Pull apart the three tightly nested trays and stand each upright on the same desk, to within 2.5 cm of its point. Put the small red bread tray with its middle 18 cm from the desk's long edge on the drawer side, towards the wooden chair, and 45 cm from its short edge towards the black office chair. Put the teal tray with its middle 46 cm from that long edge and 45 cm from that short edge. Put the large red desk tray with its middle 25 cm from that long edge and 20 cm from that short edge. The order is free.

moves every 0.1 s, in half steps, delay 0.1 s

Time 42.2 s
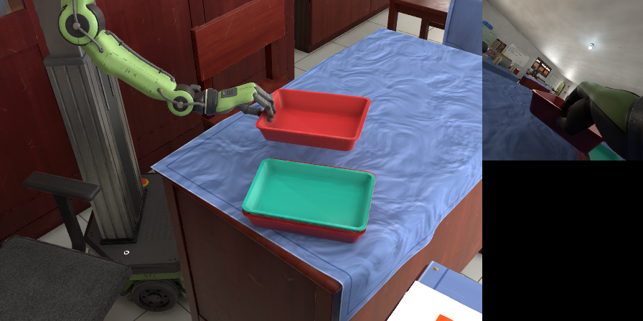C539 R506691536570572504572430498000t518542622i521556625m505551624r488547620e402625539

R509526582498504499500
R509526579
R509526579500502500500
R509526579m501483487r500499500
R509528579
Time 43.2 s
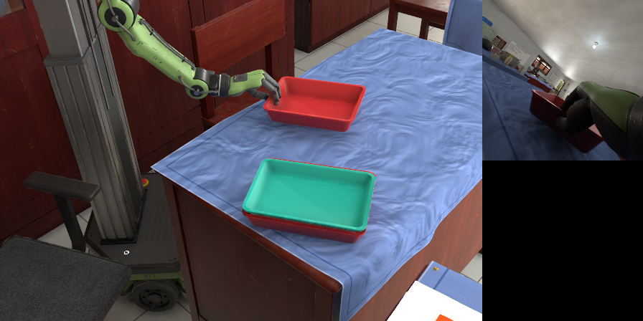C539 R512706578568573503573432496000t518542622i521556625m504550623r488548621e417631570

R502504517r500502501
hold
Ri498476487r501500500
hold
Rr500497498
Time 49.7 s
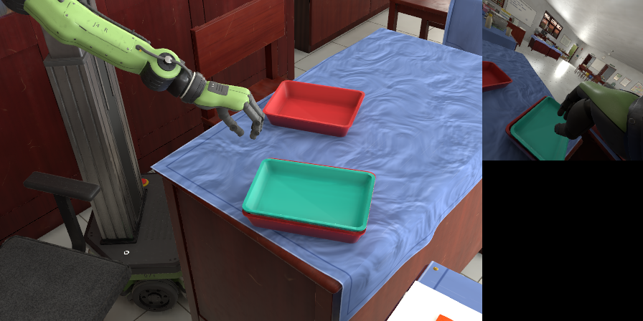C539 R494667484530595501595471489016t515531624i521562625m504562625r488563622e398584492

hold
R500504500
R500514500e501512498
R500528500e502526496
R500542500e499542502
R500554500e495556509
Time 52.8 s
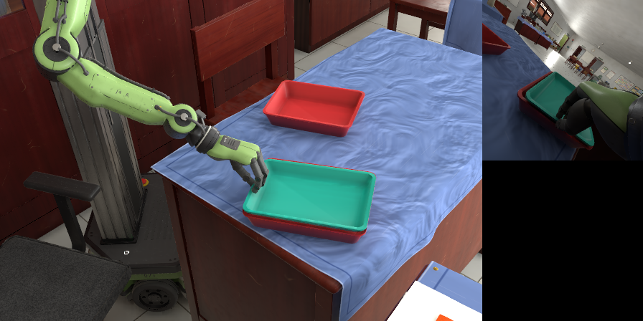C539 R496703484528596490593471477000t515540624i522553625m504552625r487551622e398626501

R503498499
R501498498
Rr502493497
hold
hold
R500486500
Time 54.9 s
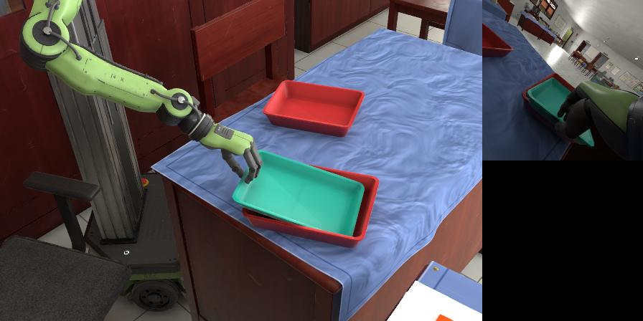C539 R491697485521597491595478477012t515533624i520560625m503560625r487559622e397615494

hold
hold
Rt500500501
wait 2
R503506499502496496500
R503512499505492491500
R502518496508490489500
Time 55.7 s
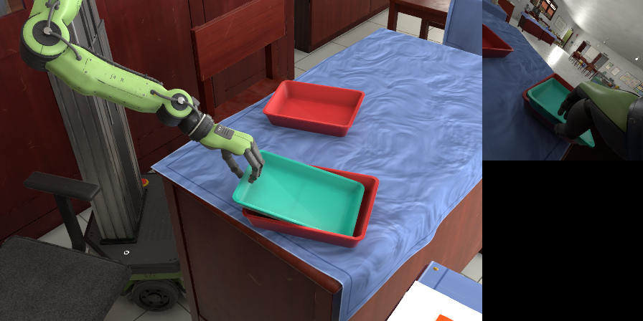C539 R492697485522597492595477478017t515531625i521563625m504563625r487564622e397616494

R503518495510490485500t500505500i500497501m500497501r500495500
R502516496508494489500m500496501
R503510499505496491500t500506500i500496500m500495500r500494500
R502506501t500505500i500493500m500494500r500494500
R500502500t500503500i500493500m500494500r500494500
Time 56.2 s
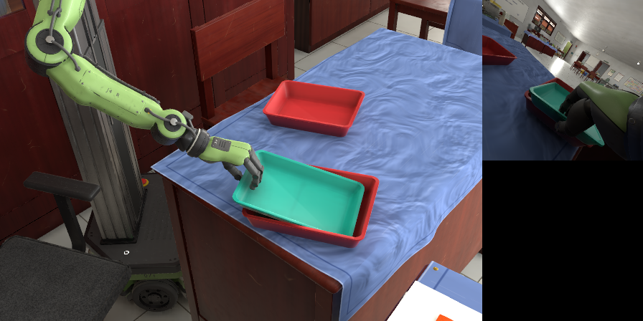C539 R493702485533594501593468482009t515535625i521560626m504559626r487559622e396621498

Rt500499500i500494500m500494500r500494500
Rt500502499i500497499m500499499r500494500
Rt501519493i499490495m500496497
Rt504534484i498481491m501493495
Rt506542475i498475486m501489493
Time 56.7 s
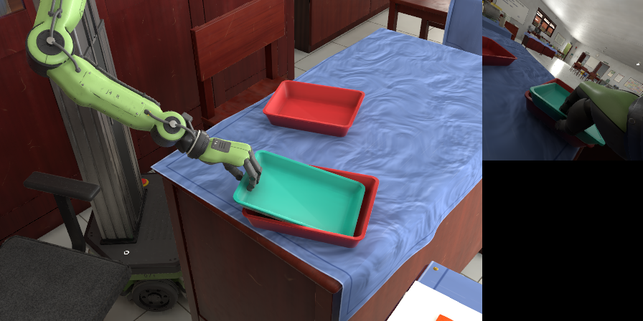C539 R493702484533594501593467482000t515538624i521554626m504553625r487550622e396621498

Rt505539476m501489494r502494497
Ri496474486r502492496
R500490500r502491496e501490498
R500476500e501476498
R499460502e499460497
R499448502e501448494
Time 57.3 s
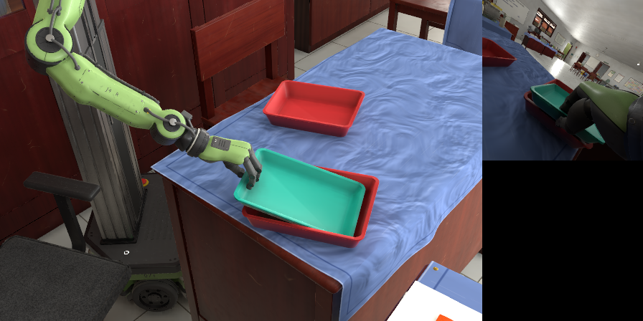C539 R493700484533594501593468483000t516541623i522554625m506553624r487550622e396619498

R499444502e502444492
R500446500e501446494
R500450500e502452496
R500454500499502497500e500458500
R502456501t504537478i497473485m499488493r502493496e501462503
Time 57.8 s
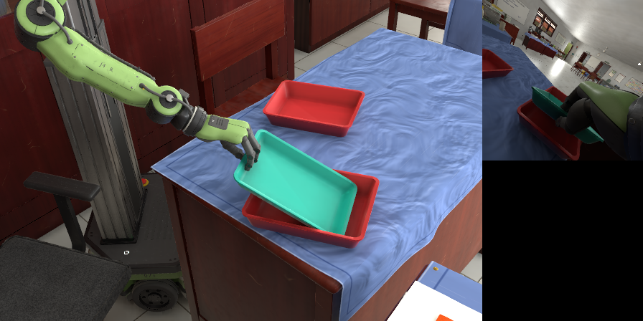C539 R492685484532595502594469483000t517542623i522555626m506553625r487550622e396604496

R502464501e500470509
R504478502e499488511
Rt503537478i497472485m503490494r501492495
R505500498
hold
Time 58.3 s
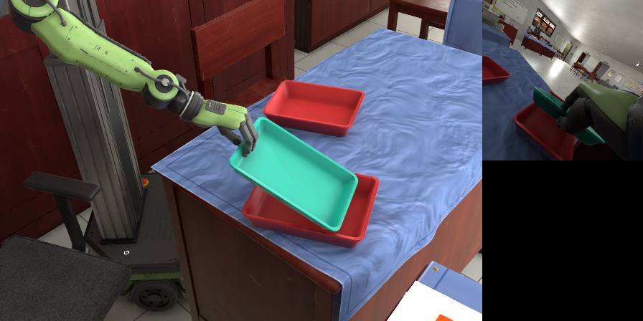C539 R492678485532595501593468482000t517542623i521556626m501552624r488549622e396597498

hold
hold
R502498501499496493500
R503498499499490488500e502506501
R503496499500486487500t502536479m502489494
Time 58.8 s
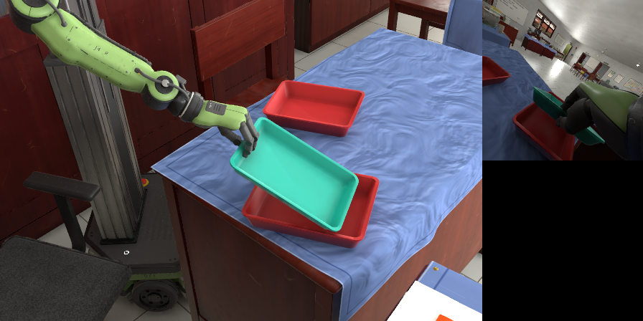C539 R492678485533594501593468483000t517542623i522556626m503552624r487549621e396597498

R501496498502484483500
R503494499503484481500
R505494503502486479500
R523492516501490476500r501494497
R541492530498494474500
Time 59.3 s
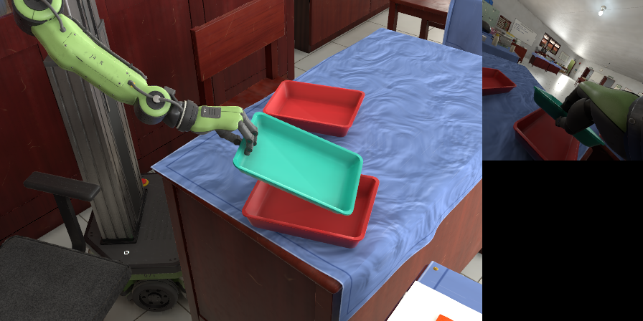C539 R493676485546588510589454495000t518542623i522556626m506552624r488548621e397599499

R563494544493498474500
R578494554492500473500
R585492558492504473500
R585492558491506477500
R583494557493508483500
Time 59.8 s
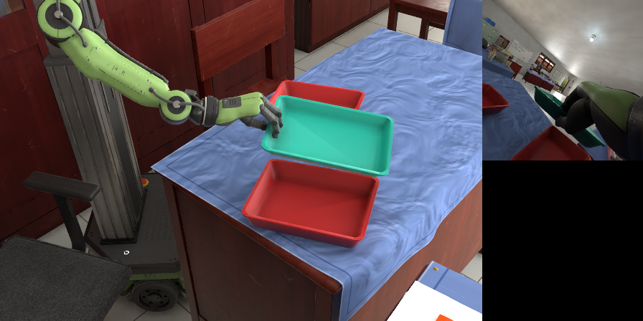C539 R510674497564576507576435500000t518542623i522556626m506552624r487547621e404613510

R584494555495510488500t500536479
R582496554495512493500
R583496552496512498500
R581498551498514504500
R581496551498512508500
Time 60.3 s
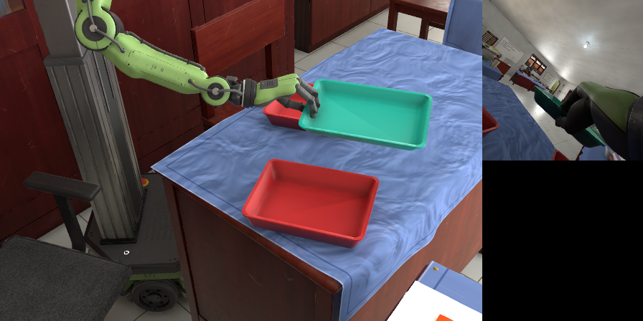C539 R533673512570571497571430496000t518542623i522556626m506552624r487547621e418624525

R582496550500512509500
R582496547502510510500
R576496544502508510500t499536479r501495498
R569496541500504509500
R551496531499502506500
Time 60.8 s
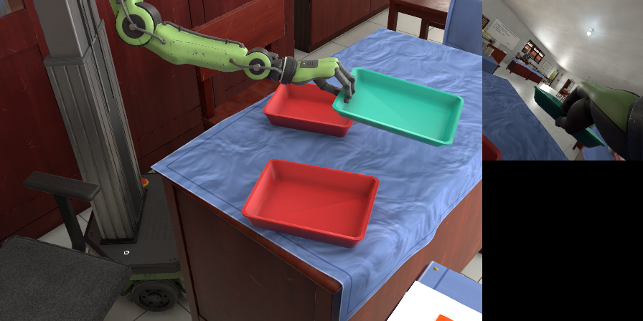C539 R554673525561579492578438488000t518542623i522556626m506552624r487547621e437628540

R533496519500502504500t498536479m499489493r501498499
R515496506
R503496499
Rr501496498
Rm498488493r501495497
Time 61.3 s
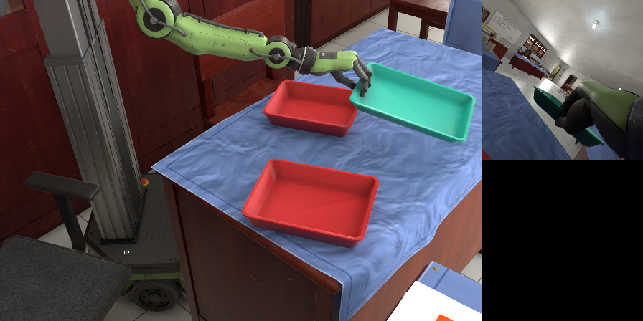C539 R562673530557582491581443487000t518542623i522556626m507552624r487548622e446626545

hold
hold
hold
R500496496
Rm501489493r502494497
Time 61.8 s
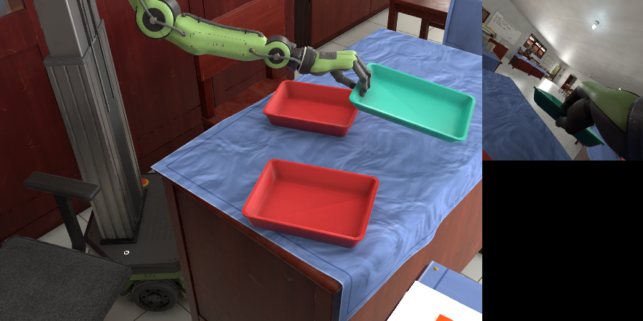C539 R562673530557582492581442487000t517542623i521556626m504552624r487548621e445626545

hold
hold
R499500497e497508496
R499510497e497520496
R499526497t497536480m498488493r500495497e499532497
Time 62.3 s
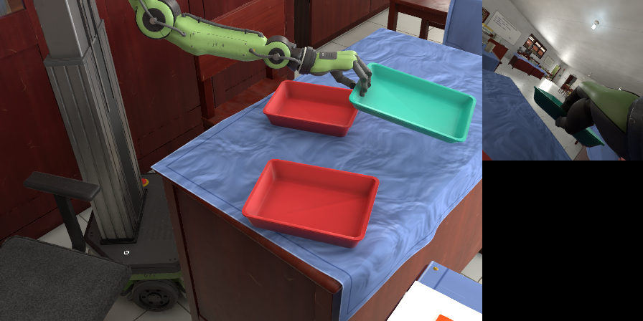C539 R562673530557582491581442487000t517542623i522556626m507552624r489548621e445627544

R501540498e503538499
R501550498e504540500
R501548498e504540500
R499538497e501540498
R499536497t497536479m497487492e499540497
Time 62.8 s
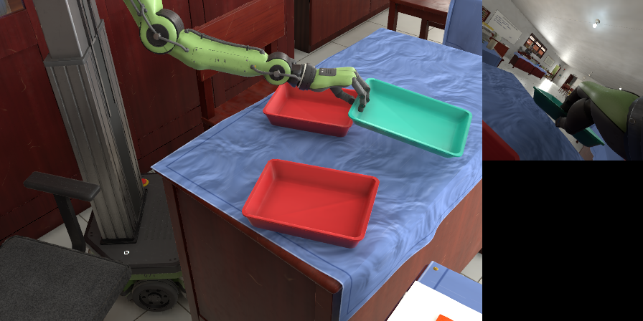C539 R562685530557582492581442487000t517541624i522555626m508552624r487547621e446637545

R499536497e499540497
R499536497e499540497
R501534498t498536479m501489493r502494497e499540497
R499528497e497542496
R499514497e496532495
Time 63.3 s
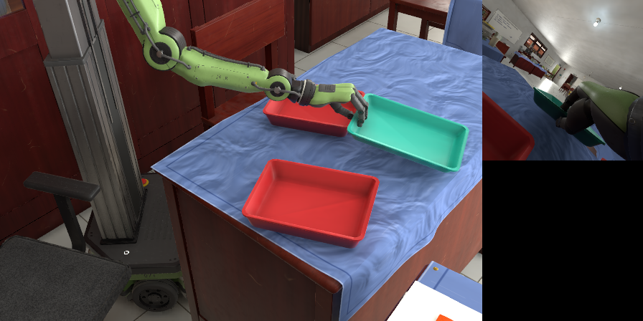C539 R562695530557582491581442487000t516541624i521555626m503551624r487548621e446648545

R499502497m497487491r501495497
hold
hold
Rm501489494
R501498498
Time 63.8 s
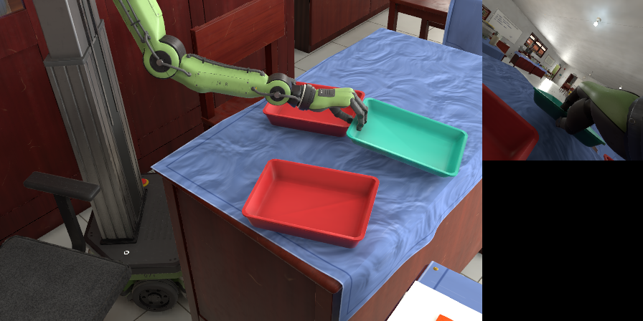C539 R562698530557582491581442487000t516541624i521555626m503551624r488548621e445652544

R502498501498500499500
R501498503498502504500m497486491
R503498504500502509500
R504498505501504512500
R503506504500502509500
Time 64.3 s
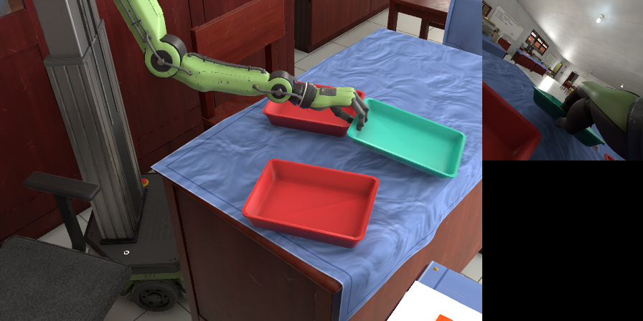C539 R562698531553584491583446486000t517541624i522555626m507552624r488548621e446652545

R499520502500500504500
R496530500499500502500
R496536498
R495540497
R494542499
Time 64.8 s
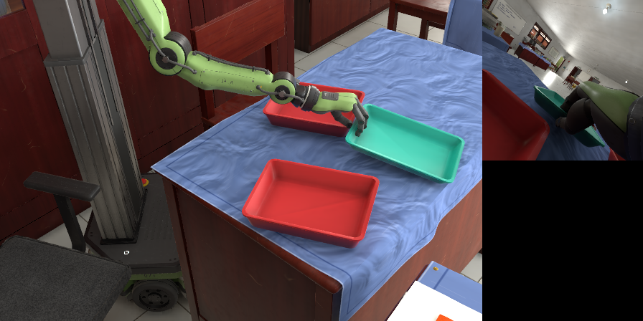C539 R562705532548587491586451486000t517541624i521555626m506552624r488548621e449651547

R496540500499500502500
R496536498
R496528498
R496518498t500534481i497474486m499488492r501496498
R498510499t498518493i499487495m499494497r500498499
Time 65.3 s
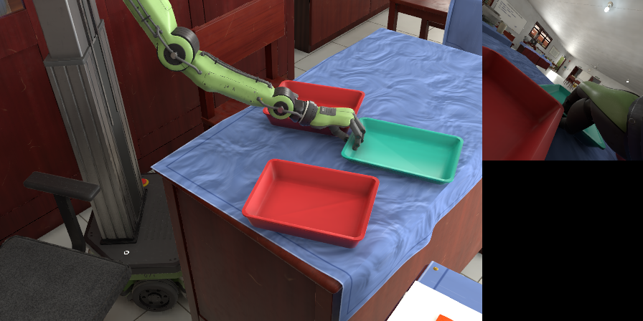C539 R561715532548587491586451486000t516541624i521554625m506551624r488547620e454649548

Rt500499500i500501500m501500500r500501500
Rt500498500i500502500m503502500r500502500
Rt500497500i499502500m501503500r500503500
Rt500496500i500503499m501503499r500504500
Rt499491500i500505499m500507500r500511500
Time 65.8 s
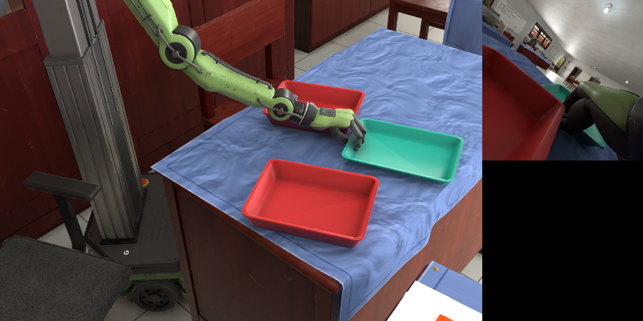C539 R561715532548587491586451486001t517540623i522558626m506554624r488550621e455649548

Rt498489501i500505499m500508501r500509500
Rt498487502m498506501r500509501
Rt498487503i499501500m498502501
Rt498486503
Rt498485503
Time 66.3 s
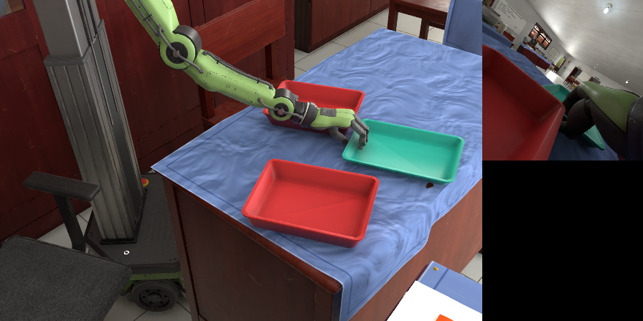C539 R561715532549587491586451486010t516537622i521563625m505562625r488562622e455649548

R494506499t498485503
R494506499t497484503
R494506499t498485503
Rt498485503m500501500
hold
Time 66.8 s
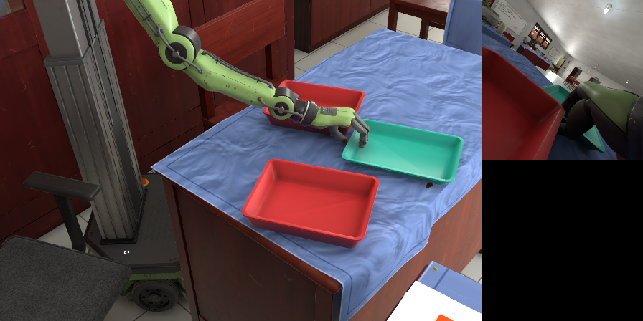C539 R561714532549587491586450486015t515532623i521563625m504562625r488562622e454649548

hold
hold
hold
hold
hold
R491508500
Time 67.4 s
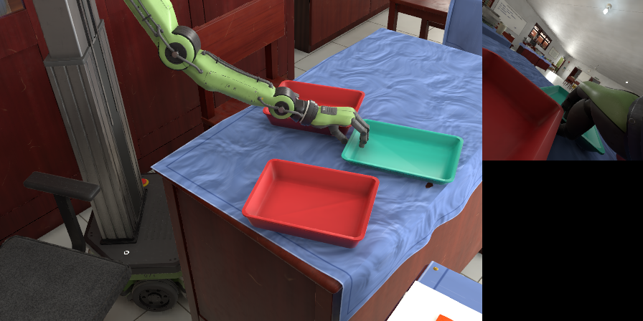C539 R562714532549587491586450486017t515531624i521563625m504563625r488562622e454649548

R488492501t498488502
R485470503501500503500t499489502
R484450505
R482440504t501506499
R471446494t501510498
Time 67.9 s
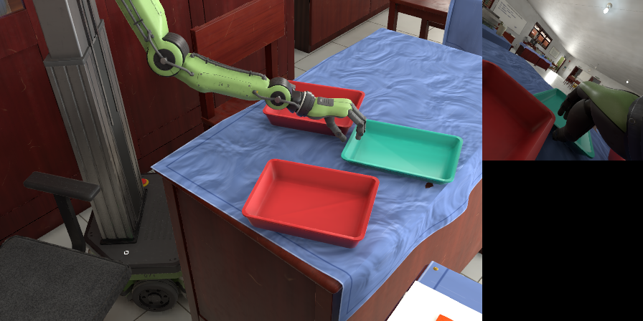C539 R559706532548587492586451486028t513520626i521563625m504563625r488562622e447652547

R458458481503502499500t501511498
R440476460504504497500
R424492442505506496500
R415498433505504496500
R413498430505502496500
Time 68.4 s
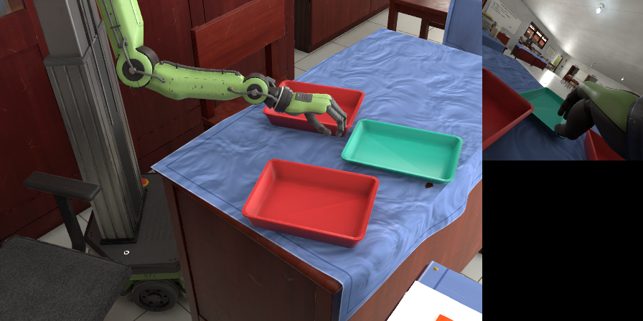C539 R543698523549587492585450482017t515531624i521563625m504563625r488562622e429654537

R411498429505498496500
R411498429505494496500t500498500i500502500m500502500r499503500
R411500429505490496500
R413500430505484498500
R413500430505480498500r500501500
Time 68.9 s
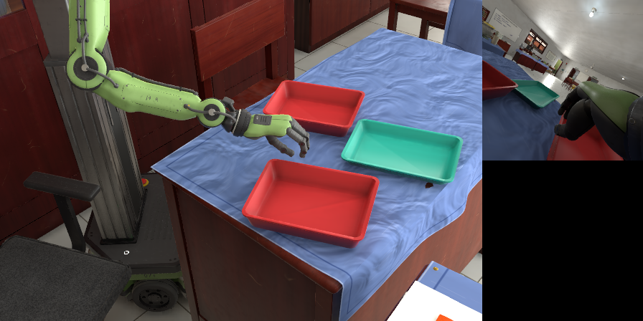C539 R519698503553585499584448484020t515530624i521564625m504564625r487565622e408643516

R414502431505478498500
R422502437505478498500
R436500449504482497500
R455500465503488499500
R473500479502494501500
